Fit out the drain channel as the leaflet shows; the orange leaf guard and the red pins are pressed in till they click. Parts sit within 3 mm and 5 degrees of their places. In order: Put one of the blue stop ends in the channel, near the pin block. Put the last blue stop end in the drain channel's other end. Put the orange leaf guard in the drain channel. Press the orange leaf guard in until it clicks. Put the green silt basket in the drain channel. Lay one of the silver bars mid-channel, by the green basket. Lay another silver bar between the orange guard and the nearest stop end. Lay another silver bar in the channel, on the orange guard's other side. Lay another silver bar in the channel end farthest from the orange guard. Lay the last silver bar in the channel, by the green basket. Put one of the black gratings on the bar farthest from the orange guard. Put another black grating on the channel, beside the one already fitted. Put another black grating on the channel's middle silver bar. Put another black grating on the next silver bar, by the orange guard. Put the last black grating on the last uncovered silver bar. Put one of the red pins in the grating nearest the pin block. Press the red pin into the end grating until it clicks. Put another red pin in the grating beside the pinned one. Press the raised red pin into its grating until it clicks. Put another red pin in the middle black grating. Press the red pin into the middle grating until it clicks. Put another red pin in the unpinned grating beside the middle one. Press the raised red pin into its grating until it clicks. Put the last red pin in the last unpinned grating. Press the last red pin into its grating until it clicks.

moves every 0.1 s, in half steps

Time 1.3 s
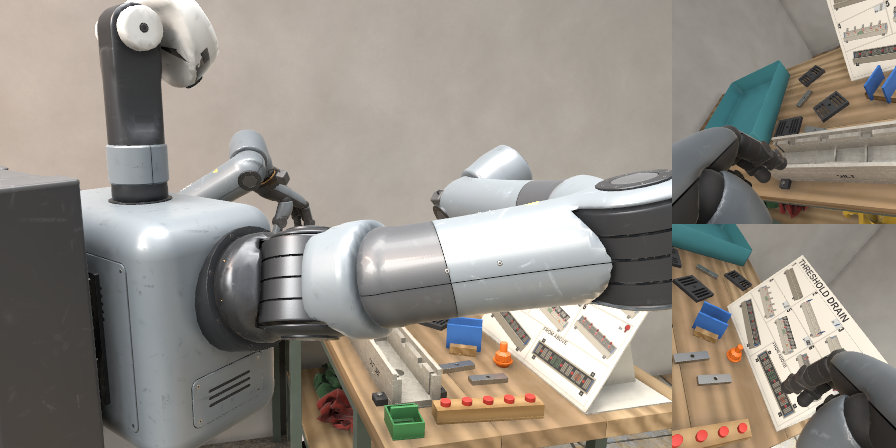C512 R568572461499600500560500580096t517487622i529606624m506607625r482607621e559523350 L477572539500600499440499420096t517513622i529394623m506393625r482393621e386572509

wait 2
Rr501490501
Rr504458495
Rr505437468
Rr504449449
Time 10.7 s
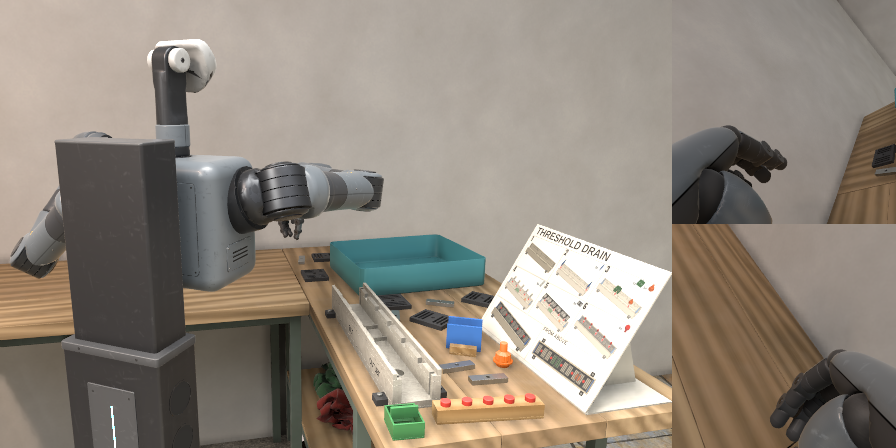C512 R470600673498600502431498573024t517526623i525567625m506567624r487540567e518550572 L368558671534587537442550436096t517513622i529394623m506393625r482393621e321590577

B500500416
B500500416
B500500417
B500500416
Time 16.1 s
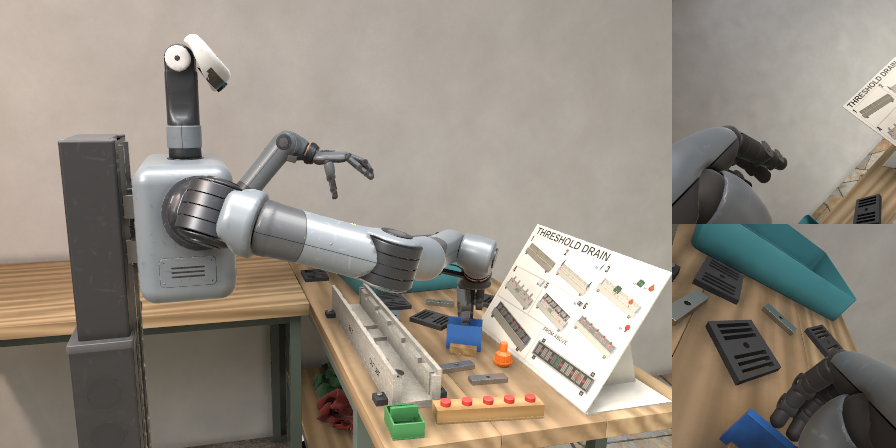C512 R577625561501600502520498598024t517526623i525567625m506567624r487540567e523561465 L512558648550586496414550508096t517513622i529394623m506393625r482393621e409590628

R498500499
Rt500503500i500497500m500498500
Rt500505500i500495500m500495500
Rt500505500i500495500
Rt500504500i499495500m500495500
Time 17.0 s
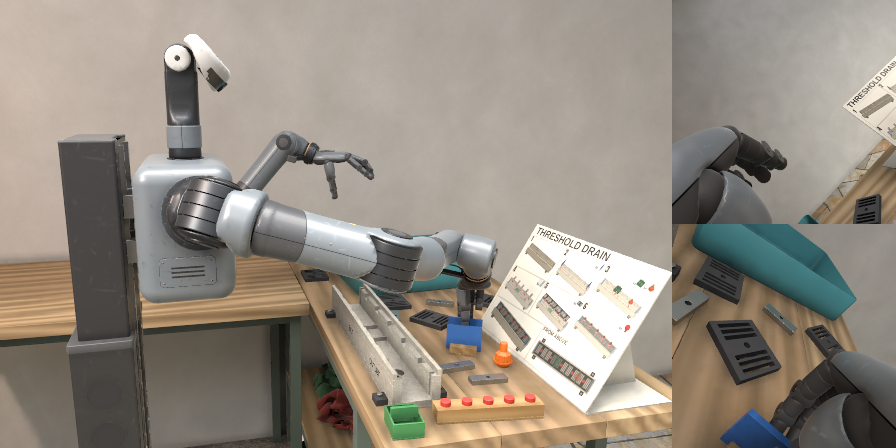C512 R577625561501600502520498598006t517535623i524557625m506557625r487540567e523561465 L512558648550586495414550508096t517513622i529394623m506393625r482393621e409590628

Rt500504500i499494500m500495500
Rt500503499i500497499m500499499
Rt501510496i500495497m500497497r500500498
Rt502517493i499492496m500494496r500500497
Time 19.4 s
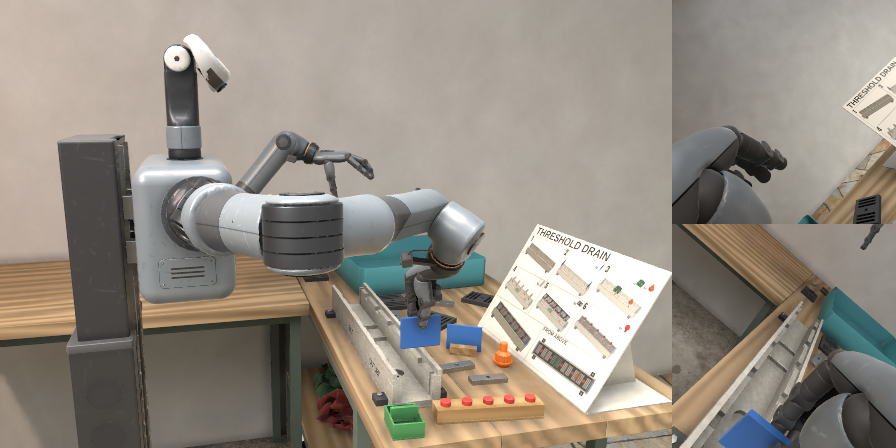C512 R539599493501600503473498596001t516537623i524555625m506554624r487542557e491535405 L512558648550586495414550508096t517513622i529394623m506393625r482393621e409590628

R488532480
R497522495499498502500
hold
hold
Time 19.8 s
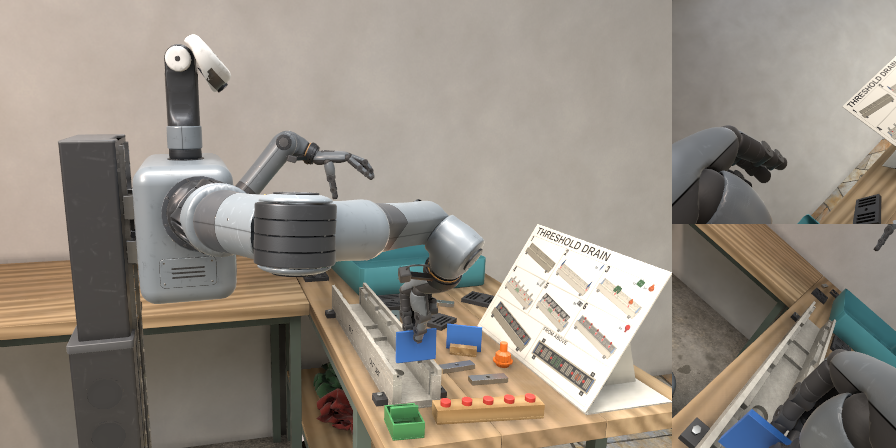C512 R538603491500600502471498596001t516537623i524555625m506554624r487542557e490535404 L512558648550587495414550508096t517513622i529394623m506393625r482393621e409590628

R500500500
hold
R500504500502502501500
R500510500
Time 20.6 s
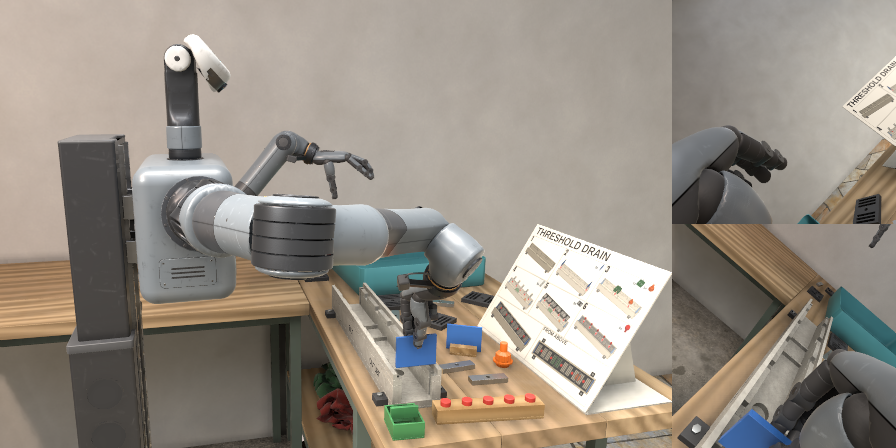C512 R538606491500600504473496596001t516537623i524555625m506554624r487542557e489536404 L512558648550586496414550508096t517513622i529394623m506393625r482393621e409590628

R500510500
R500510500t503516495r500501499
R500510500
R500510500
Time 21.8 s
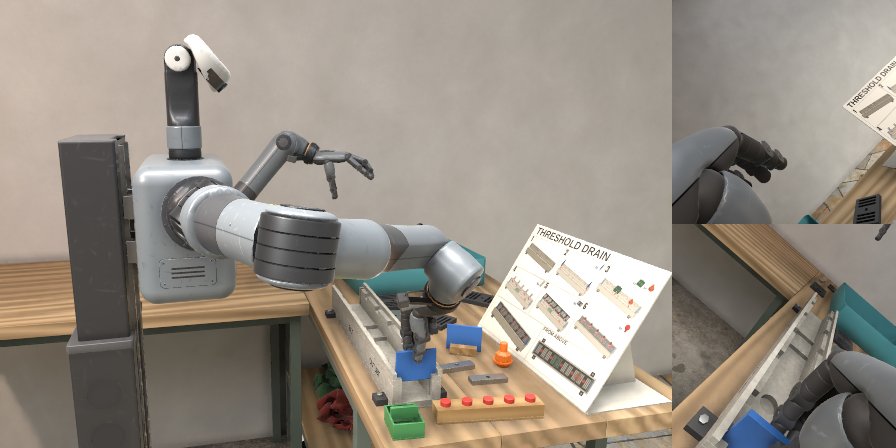C512 R538613491500600505473496596001t517537623i524555625m506554624r486543556e491540404 L512558648550586496414550508096t517513622i529394623m506393625r482393621e409590628

R498510499
R500510500
R500510500
R500510500
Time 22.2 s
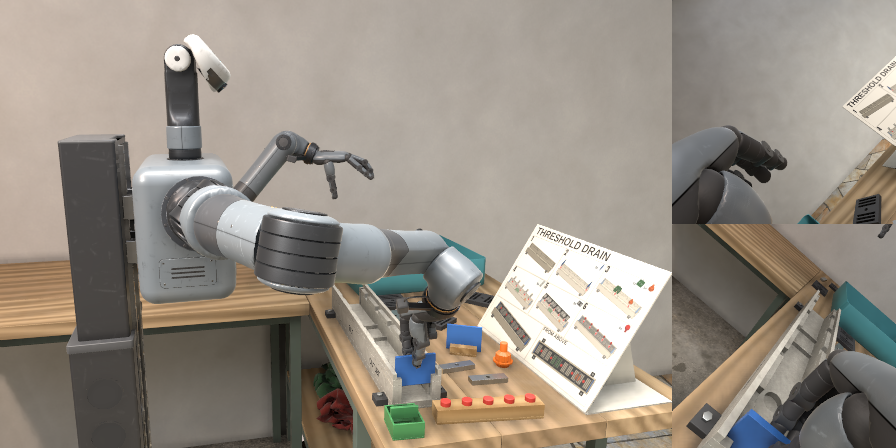C512 R538615491500600504473496596001t517537623i524555625m506554624r486543556e491541404 L512558648550586496414550508096t517513622i529394623m506393625r482393621e409590628

R500510500
R500510500
R500510500
R500510500
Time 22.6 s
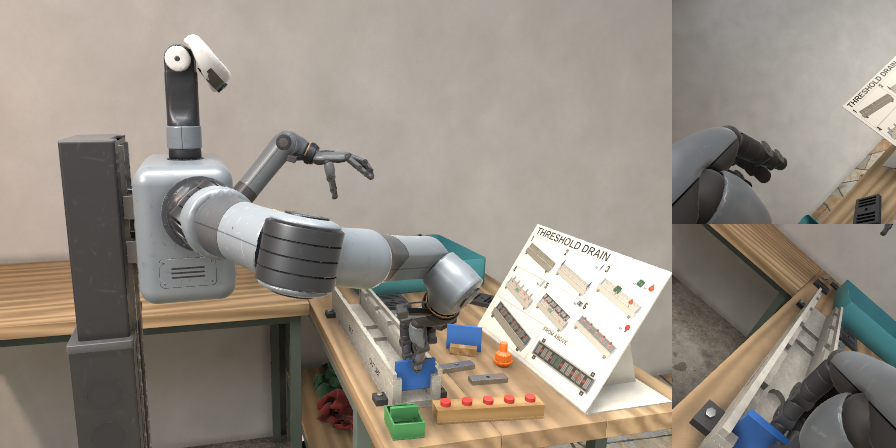C512 R538618491500600505473496596001t517537623i524555625m506554624r486543556e491542405 L512558648550586496414550508096t517513622i529394623m506393625r482393621e409590628

R500512500
R500512500
R500510500
R500510500
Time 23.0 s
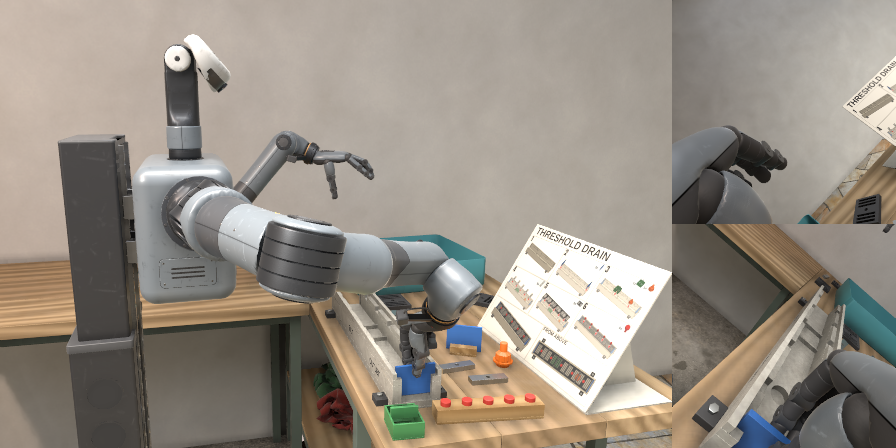C512 R538620491500600505473496596001t517537623i524555625m506554624r486543556e492543405 L512558648550586496414550508096t517513622i529394623m506393625r482393621e409590628

R498510499
R498510499
R500510500
R500510500
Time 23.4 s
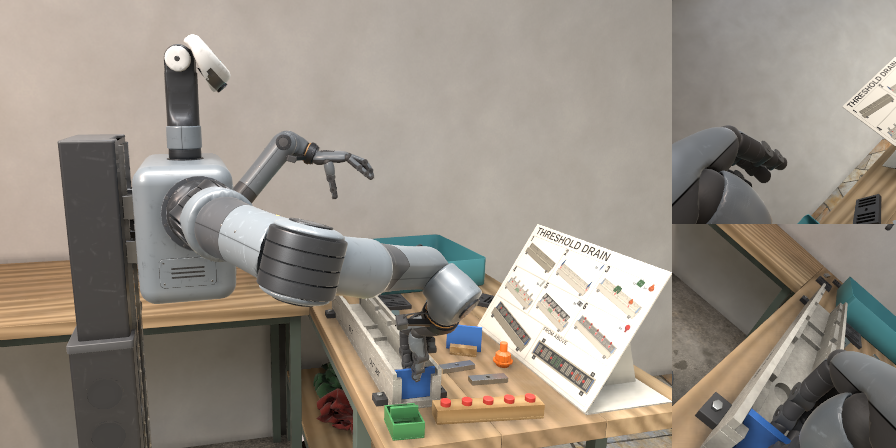C512 R538622491500600505473496596001t517537623i524555625m506554624r486543556e492544405 L512558648550586496414550508096t517513622i529394623m506393625r482393621e409590628

R500500500
hold
hold
hold
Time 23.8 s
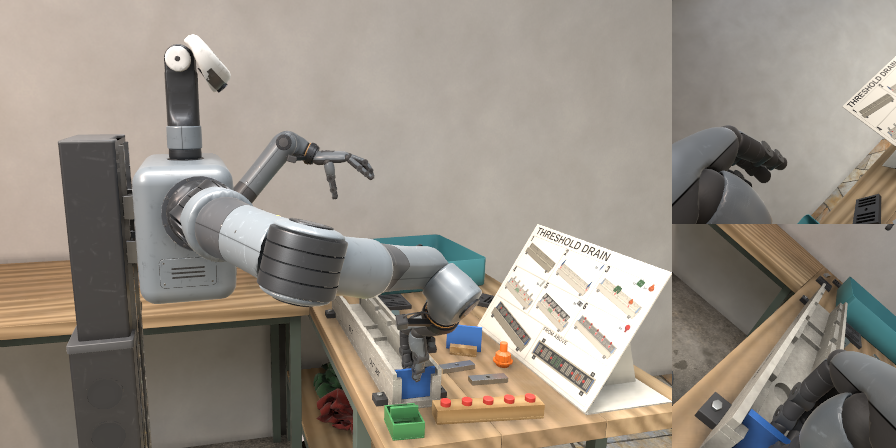C512 R538622491500600505473496596001t517537623i524555625m506554624r486543556e492544405 L512558648550586495414550508096t517513622i529394623m506393625r482393621e409590628

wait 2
Rt501509497i500494498m500496498
Rt500501500i500499500m500499500
Rt500499500i500501500m500501500
Rt500499500i500502500m500502500
Rt500498500i500502500m500502500
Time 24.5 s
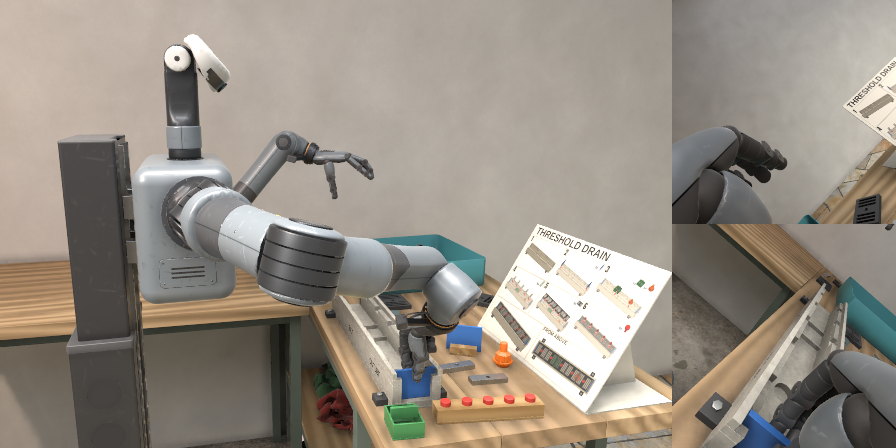C512 R538622491500600504473496596005t516535624i524557625m506556624r486543556e492544405 L512558648550586496414550508096t517513622i529394623m506393625r482393621e409590628

Rt500498500i500503500m500503500
Rt500493500i501507500m500507500r500499503
Rt500495500r500499505
Rr500499505
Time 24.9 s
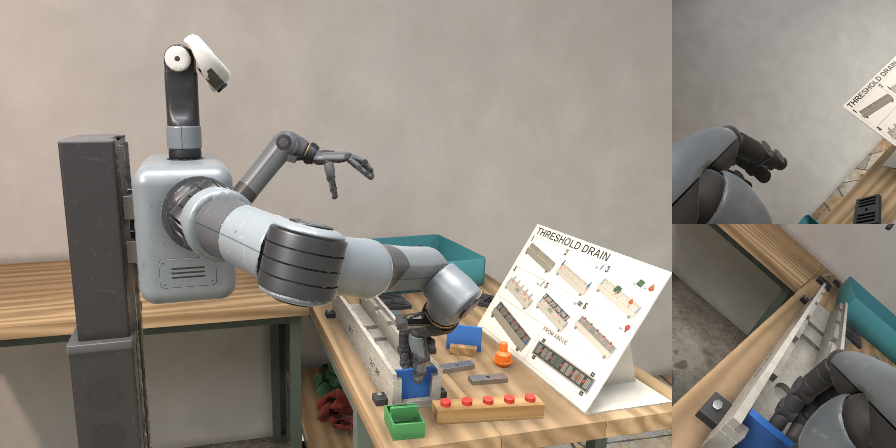C512 R538622491500600504473496596017t516530624i525563625m506563624r487542560e492544405 L512558648550586495414550508096t517513622i529394623m506393625r482393621e409590628

Rm500502500r500499505
R500488500r500499505
R500466500r500499504
R506446508500504500500r500499503
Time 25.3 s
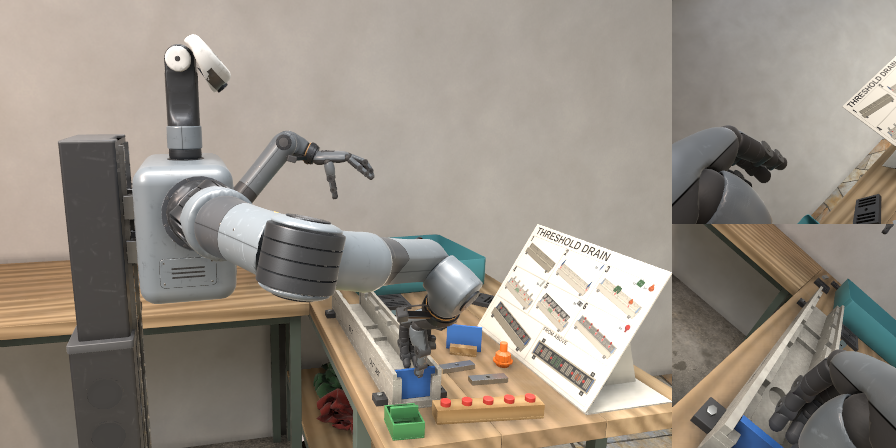C512 R538617491500600504474496596018t516529624i525564625m506564624r487541566e491543405 L512558648550586496414550508096t517513622i529394623m506393625r482393621e409590628

R519432530500508500500
R536440557499512502500t500497500i500503499m500503500
R552472584499518502500
R563500598500524500500i500503500
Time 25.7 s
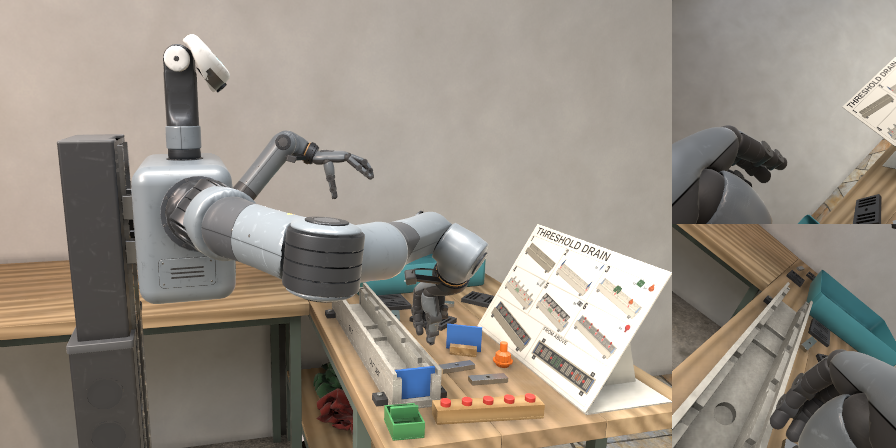C512 R547608505499600504485496599023t516527624i525566624m506566624r487540567e498544410 L512558648550586496414550508096t517513622i529394623m506393625r482393621e409590628

R565508603500524500500e568538568
R564506604500524500500e566530577
R564506604500524497500e561526583
R562508603500524497500e554524588
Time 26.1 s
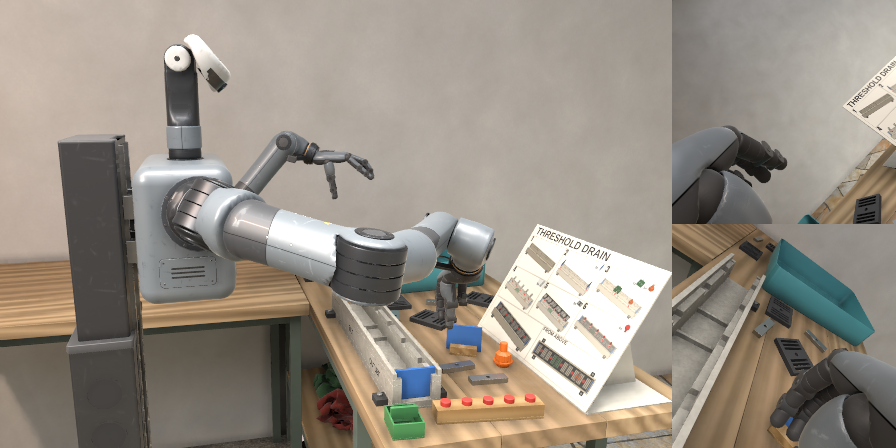C512 R561609528499600503503497600024t516526624i525568625m506567624r487540567e512552426 L512558648550586496414550508096t517513622i529394623m506393625r482393621e409590628

R563508601500524497500e545516589
R558512592500522497500
R549518576501518498500
R536526554501514498500
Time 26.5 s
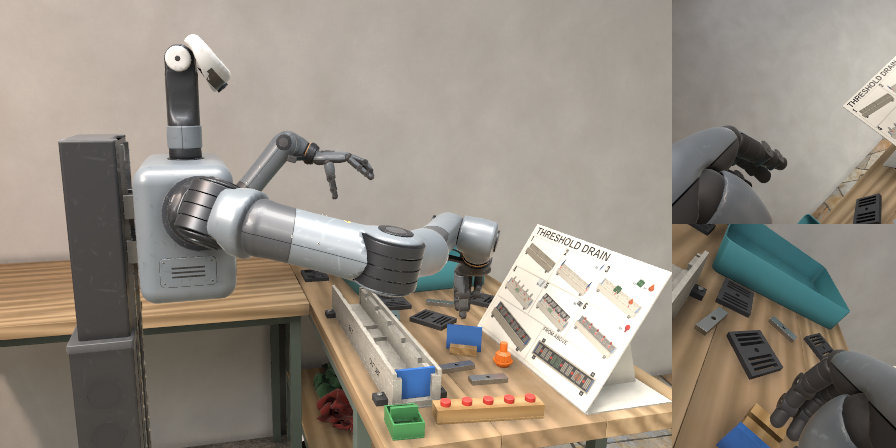C512 R572612547499600503517497598024t516526624i525568625m506567624r487540567e521555446 L512558648550587496414550508096t517513622i529394623m506393625r482393621e409590628

R519532527
R506528508
R501518498
R498506499500502500500
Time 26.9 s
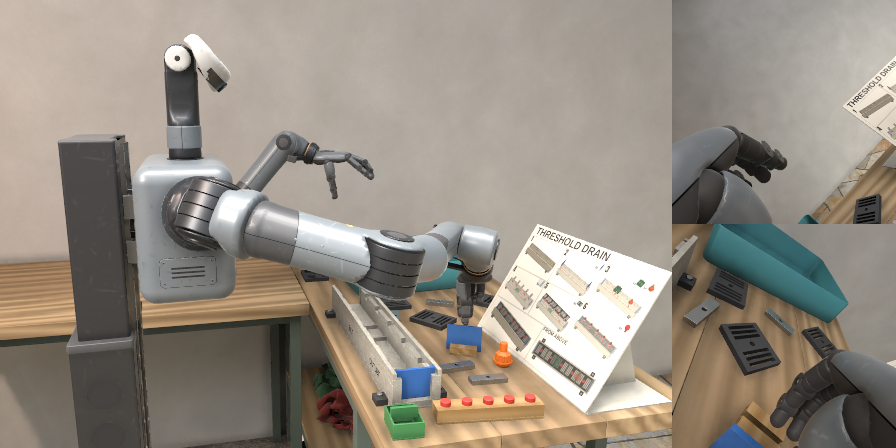C512 R574617549500600503519497598024t516526624i525568625m506567624r487540567e521558450 L512558648550586496414550508096t517513622i529394623m506393625r482393621e409590628

R500500500
hold
R500502500
R498506499
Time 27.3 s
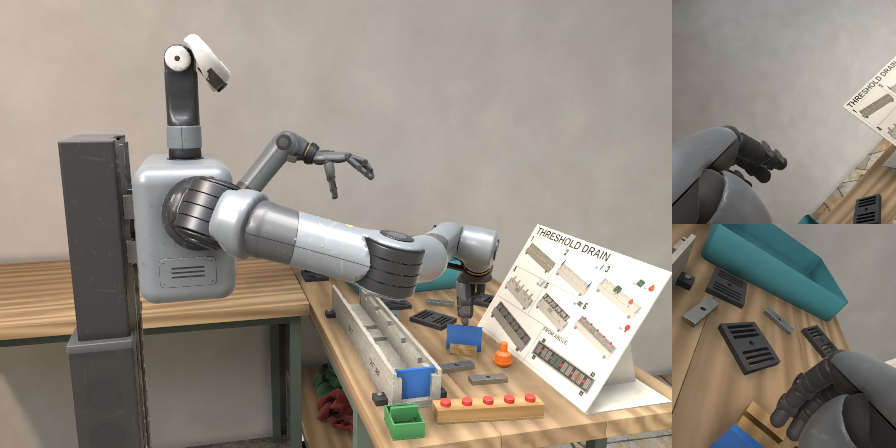C512 R574617549500600503520497598024t516526624i525568625m506567624r487540567e521558450 L512558648550586495414550508096t517513622i529394623m506393625r482393621e409590628

R498508499500498497500
R500510500
R500510500
R500510500
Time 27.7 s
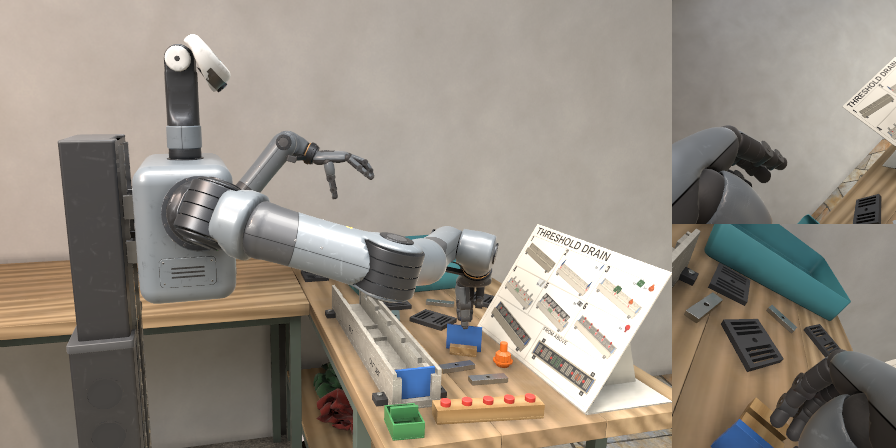C512 R574619549501600503519497598024t516526624i525568625m506567624r487540567e521559450 L512558648550586495414550508096t517513622i529394623m506393625r482393621e409590628

R500510500
R500510500
R500510500
R500510500
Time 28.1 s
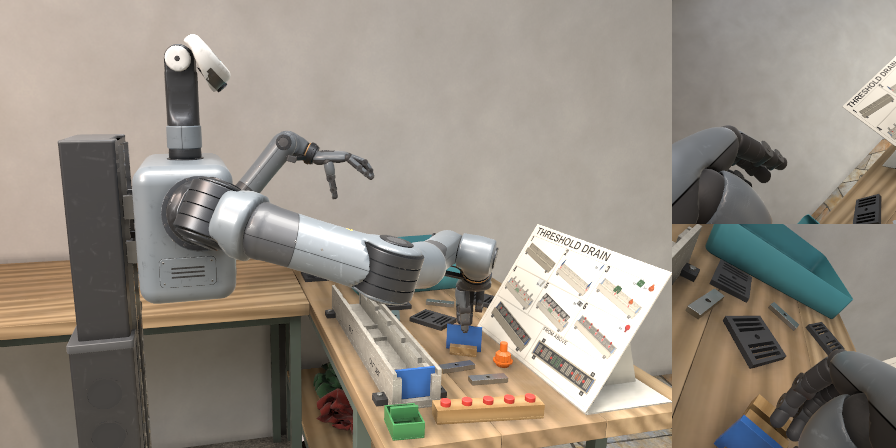C512 R574622549501600503519497598024t516526624i525568625m506567624r487540567e521560451 L512558648550586495414550508096t517513622i529394623m506393625r482393621e409590628

R500510500
R500510500
R498508499
R498508499
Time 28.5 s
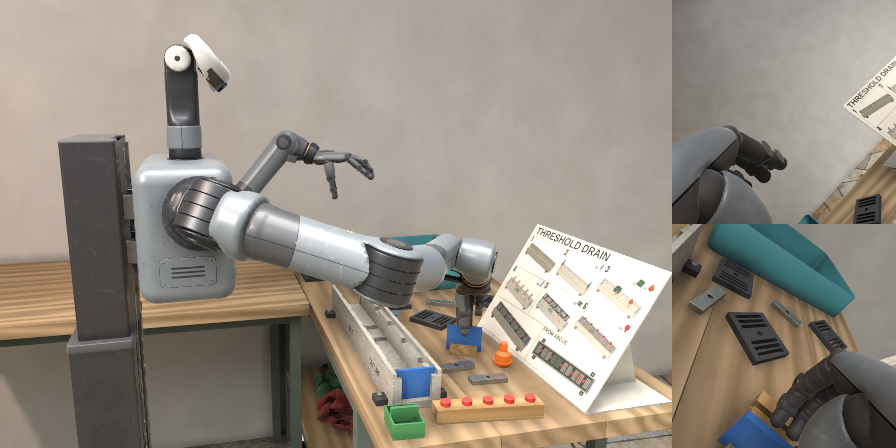C512 R574624549501600503519497598024t516526624i525568625m506567624r487540567e521561451 L512558648550586495414550508096t517513622i529394623m506393625r482393621e409590628

R500508500
hold
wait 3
R500500500t501504500i500497500m500498500
Rt501506500i499495500m500495500
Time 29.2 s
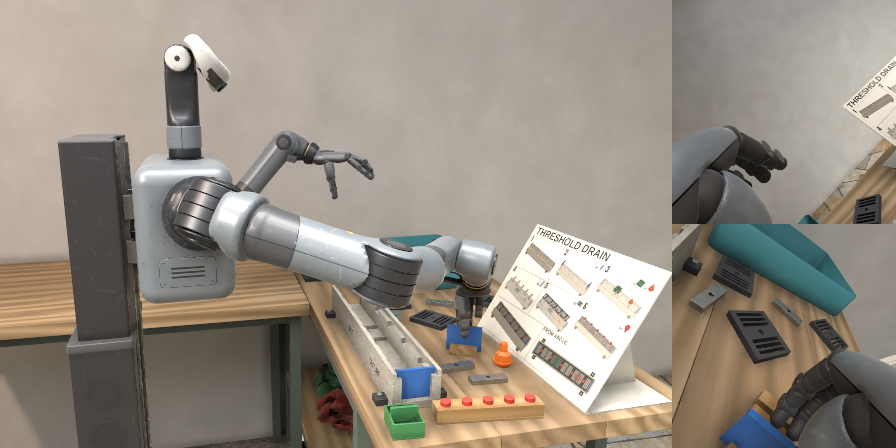C512 R574625549501600503519497598023t516527624i525567625m506567624r487540567e521562451 L512558648550586496414550508096t517513622i529394623m506393625r482393621e409590628

Ri499494500
Rt500505500i499494500m500495500
Rt500504500i499494500m500495500
Rt500504500i499494500m500495500
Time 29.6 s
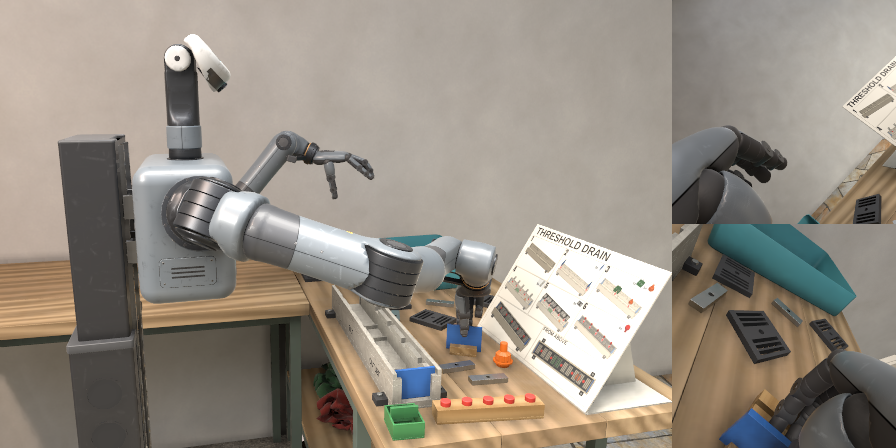C512 R574625549501600503519497598010t517534624i525559625m506560624r487540567e521562452 L512558648550586495414550508096t517513622i529394623m506393625r482393621e409590628

Rt500504500i499494500m500495500
Rt500504500i499494500m500495500
Rt499500500i500498499m500495500
R500500500t500502499i500496499m500499500
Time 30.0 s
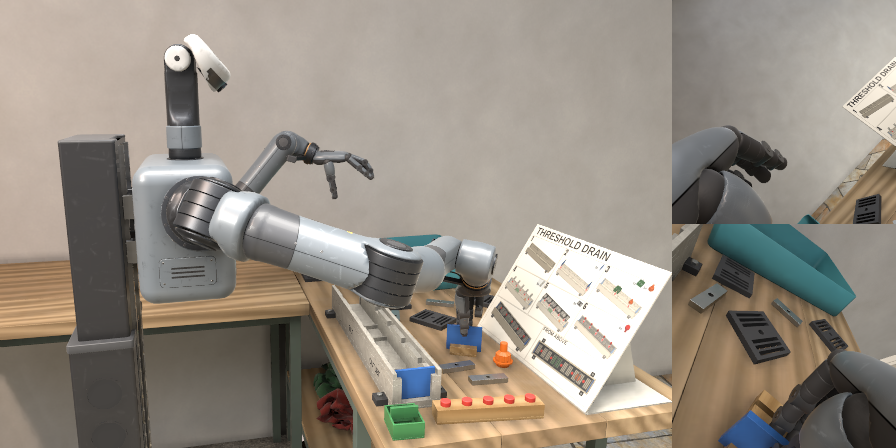C512 R574625549501600503519497598003t517535624i524555626m506555625r487540567e521562452 L512558648550586495414550508096t517513622i529394623m506393625r482393621e409590628

Rt501510497i500494498m500498498r500500499
Rt502518494i499491497m500496497r500500497
R500498500t502521493i499489496m500493496
R500488500t502519493r500500497
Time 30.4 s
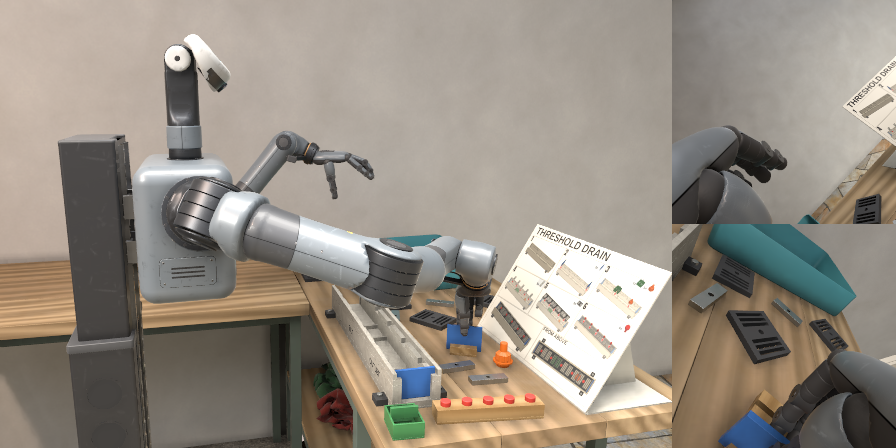C512 R574625549501600503519497598001t517537624i524554625m506555624r487540564e521562452 L512558648550586495414550508096t517513622i529394623m506393625r482393621e409590628

R500474500i499488495m500492496r500500497
R500464500r500500497
R499456502r500500497
R488436511500498500500e508464496
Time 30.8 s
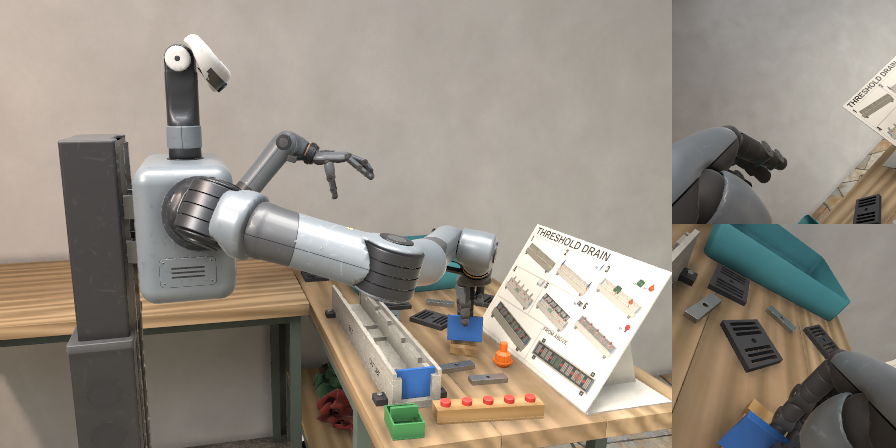C512 R574617549501600503519497598001t516537624i524554625m506555624r487540561e521559450 L512558648550586495414550508096t517513622i529394623m506393625r482393621e409590628

R474422525499494502500r500501497
R451436548499490502500
R429460571500486500500
R417476582500482500500t503519493r500501499
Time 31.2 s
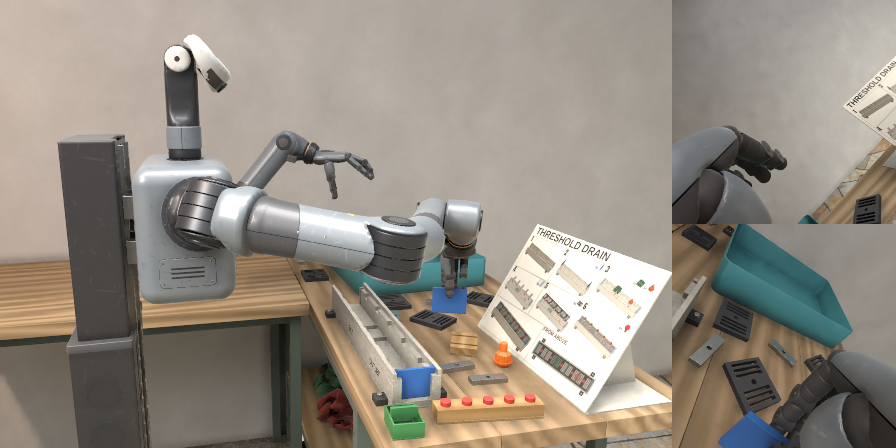C512 R564604559501600502512497599001t516537624i524554625m506555624r487541558e523553454 L512558648550586496414550508096t517513622i529394623m506393625r482393621e409590628

R416486583500480500500
R416490583500482500500
R414490582500482500500r500501499e503496558
R414488582500482500500e501492564
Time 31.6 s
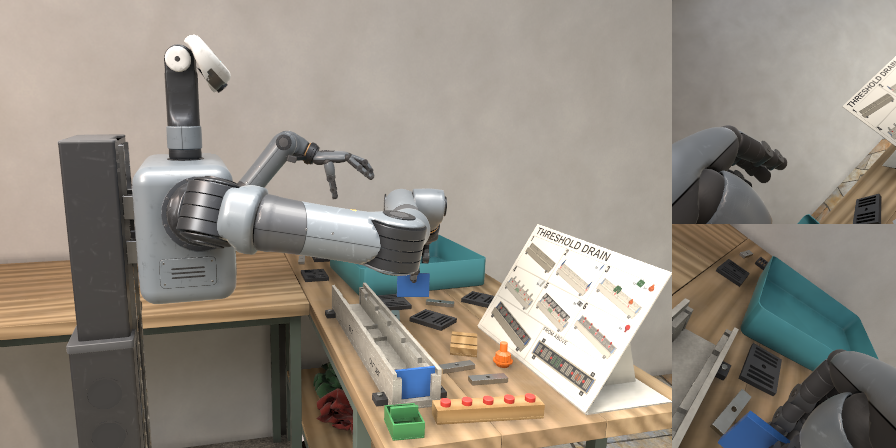C512 R545601578501600502498498600001t516537624i524554625m506555624r487542557e524553466 L512558648550587496414550508096t517513622i529394623m506393625r482393621e409590628

R416488583500482500500e497494568
R416488583503482500500e495494574
R417488582503482500500
R419490580500482500500
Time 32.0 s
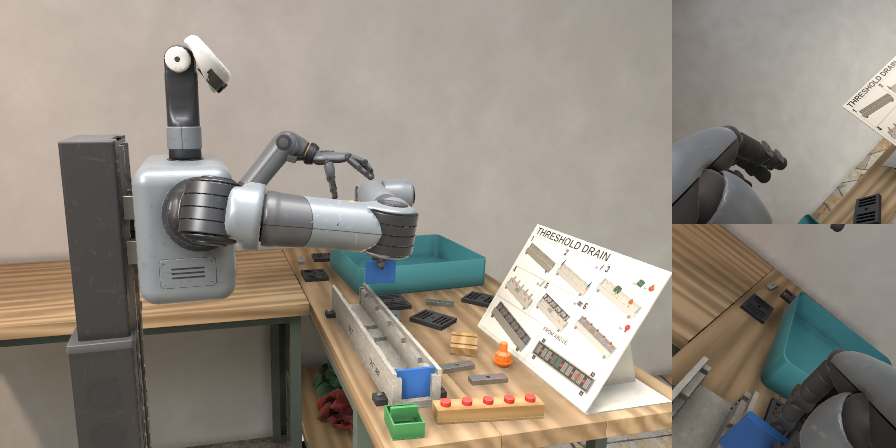C512 R526599596500600503484497599001t516537624i524554625m506555624r486543556e523551482 L512558648550587496414550508096t517513622i529394623m506393625r482393621e409590628

R418492578500482500500
R429500568500484500500
R446510554500488500500
R470522529
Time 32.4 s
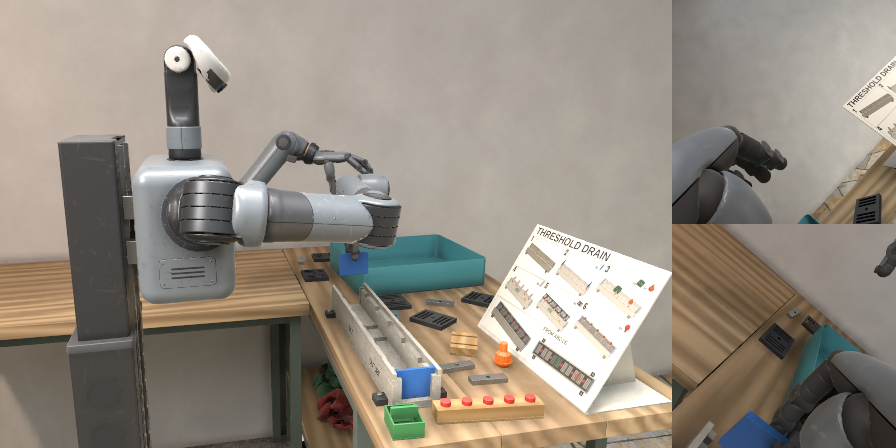C512 R511599611500600502472499596001t516537624i524554625m506555624r486543556e517552498 L512558648550586496414550508096t517513622i529394623m506393625r482393621e409590628

R488528511503498500500
R497518500
hold
R500500500
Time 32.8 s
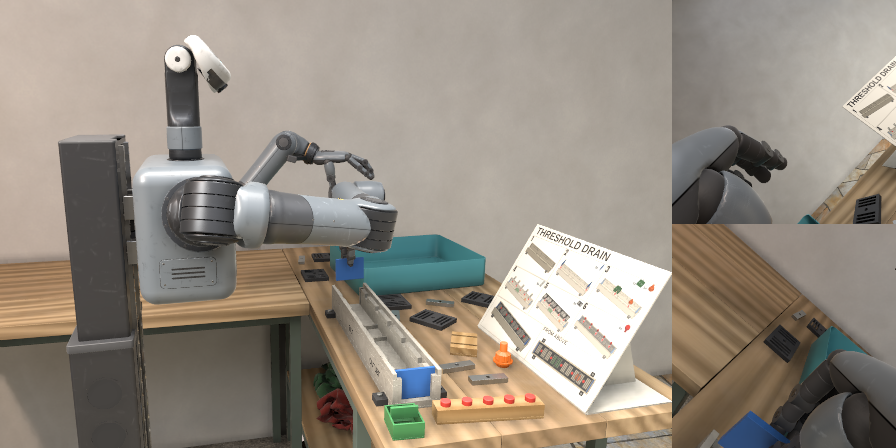C512 R509603612500600503471497596001t516537624i524554625m506555624r486543556e516554499 L512558648550587496414550508096t517513622i529394623m506393625r482393621e409590628

hold
hold
R501504498500502500500
R500508497500504500500
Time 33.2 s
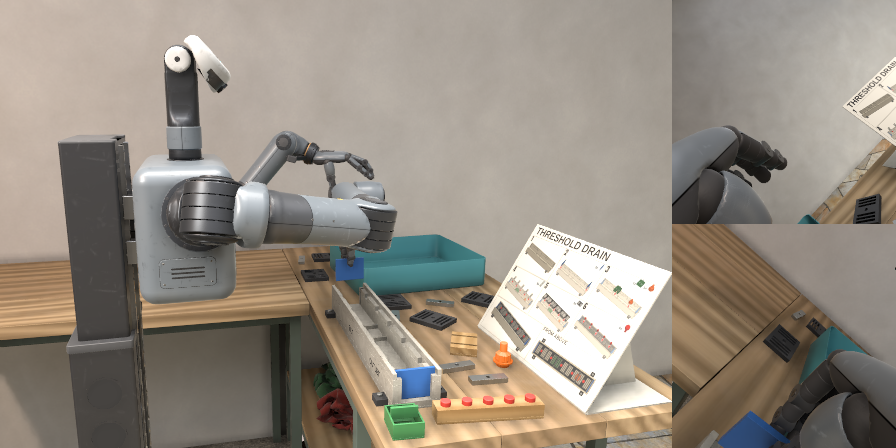C512 R509603613500600503472497596001t516537624i524554625m506555624r486543556e516554499 L512558648550586495414550508096t517513622i529394623m506393625r482393621e409590628

R500510497502506501500
R501510498502506501500
R501510498
R501510498500502500500t504519493
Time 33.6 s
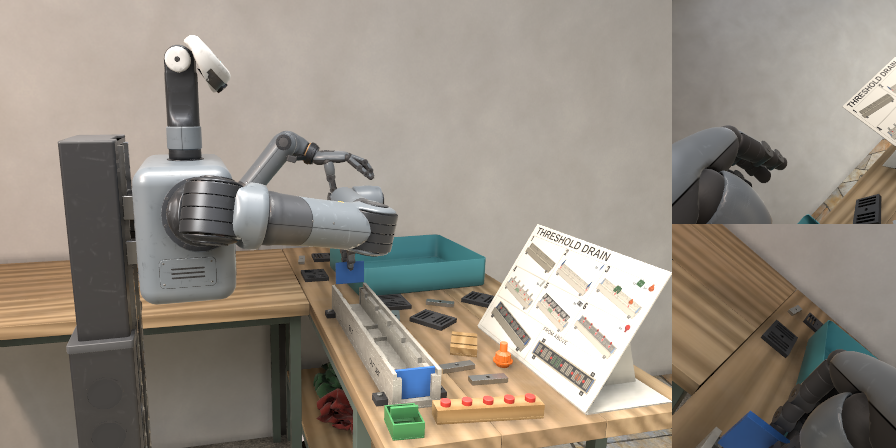C512 R509606612500600503475497597001t516537624i524554625m506555624r486543556e517555498 L512558648550586495414550508096t517513622i529394623m506393625r482393621e409590628

R500510497
R498510499
R500510500
R500510500e500496500
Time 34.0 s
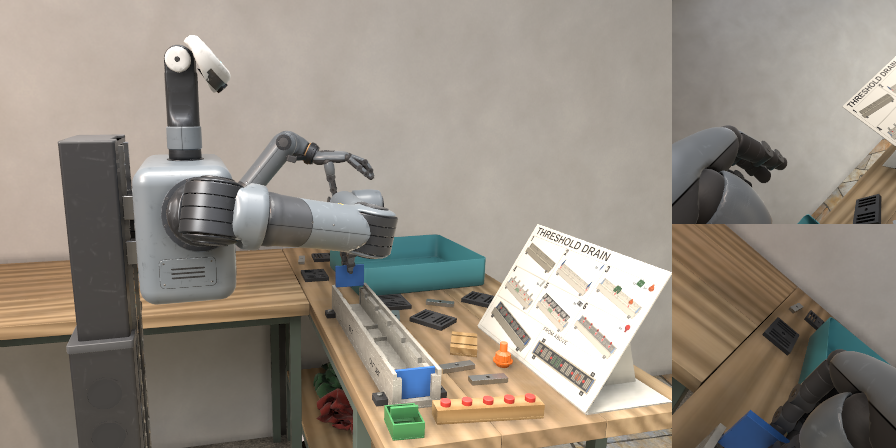C512 R509608612500600503476497597001t517537624i524554625m506554624r486543556e516556498 L512558648550586495414550508096t517513622i529394623m506393625r482393621e409590628

R500510500
R500510500
R500510500
R500510500
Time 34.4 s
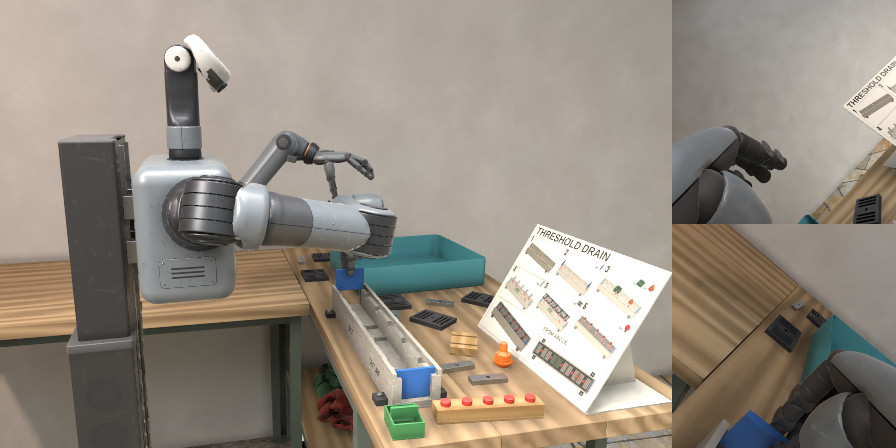C512 R509610612500600503476497597001t517537624i524554625m506554624r486543556e516556498 L512558648550586495414550508096t517513622i529394623m506393625r482393621e409590628

R498510499
R498512499
R501512498
R501510498
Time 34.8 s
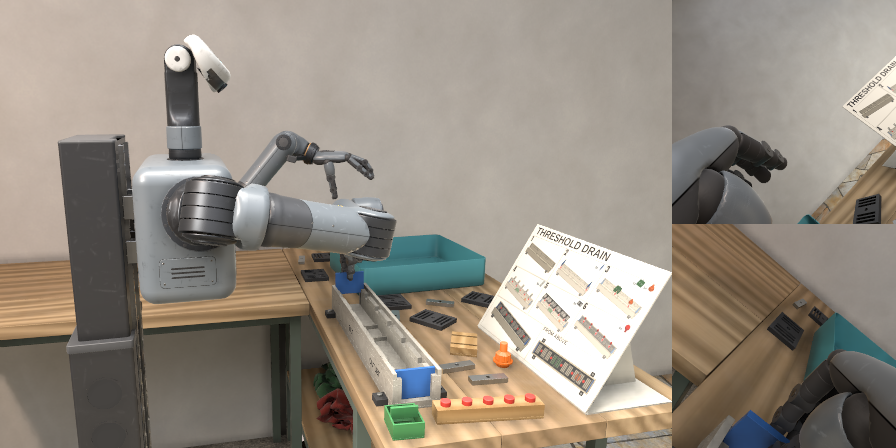C512 R509613612500600503476497597001t517537624i524554625m506554624r486543556e516558498 L512558648550586495414550508096t517513622i529394623m506393625r482393621e409590628

R500510500
R500510500
R500510500
R500510500
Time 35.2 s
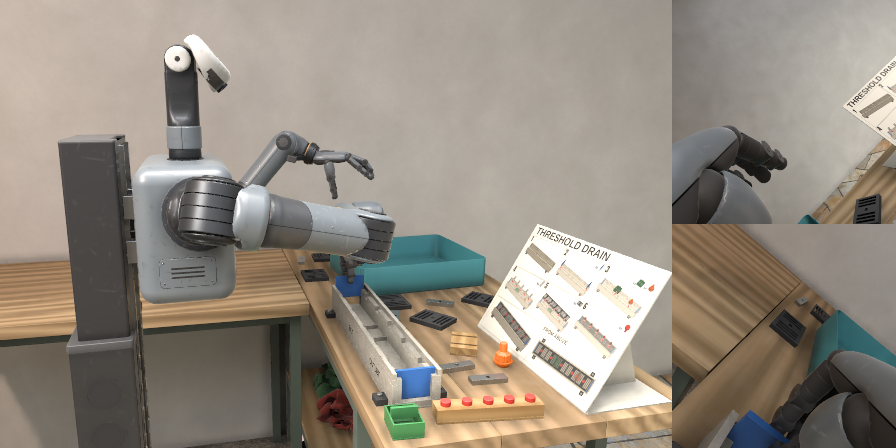C512 R509615612500600503476497597001t517537624i524554625m506554624r486543556e515559498 L512558648550586495414550508096t517513622i529394623m506393625r482393621e409590628

R500510500
R500510500
R498510499
R498510499
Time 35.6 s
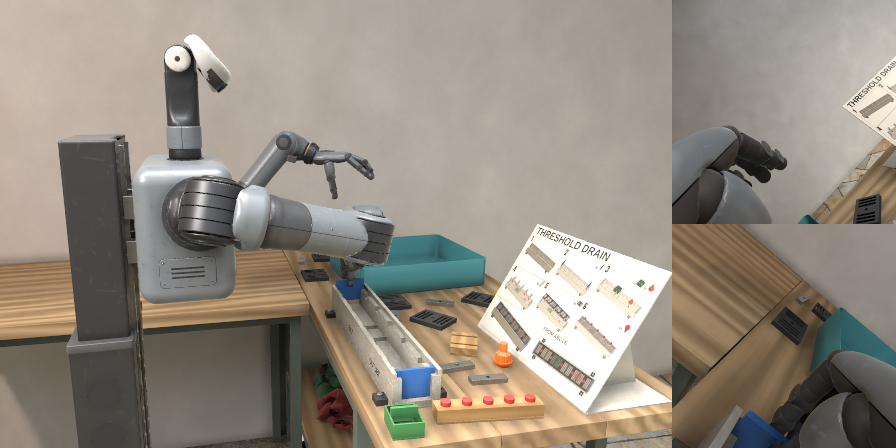C512 R509618612500600503476497597001t517537624i524554625m506554624r486543556e515560499 L512558648550586495414550508096t517513622i529394623m506393625r482393621e409590628

R498510499
R500510500
R500510500
R500510500
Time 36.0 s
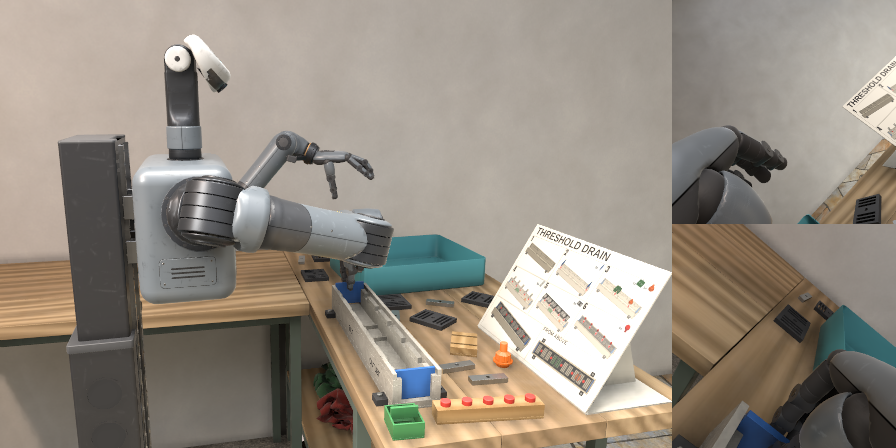C512 R509620612500600503476497597001t517537624i524554625m506554624r486543556e515561499 L512558648550586495414550508096t517513622i529394623m506393625r482393621e409590628

R500510500
R500510500
R501510498
R501510498
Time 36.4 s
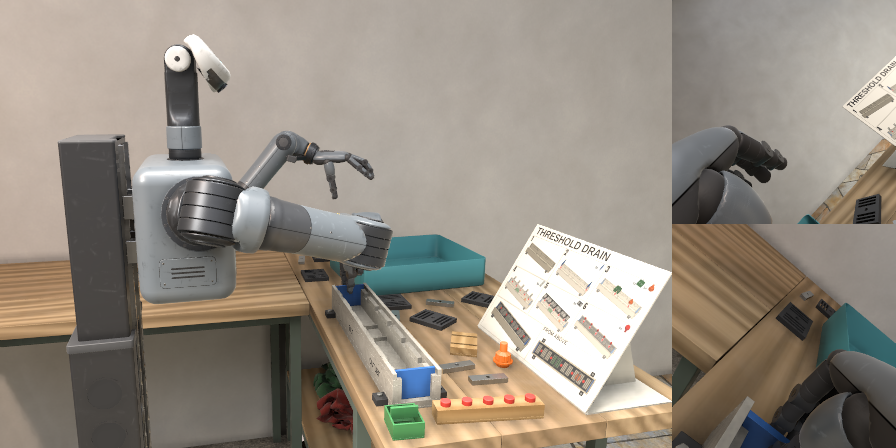C512 R509622612500600503476497597000t517537624i524554625m506554624r486543556e514562499 L512558648550586496414550508096t517513622i529394623m506393625r482393621e409590628

R500500500
hold
hold
hold
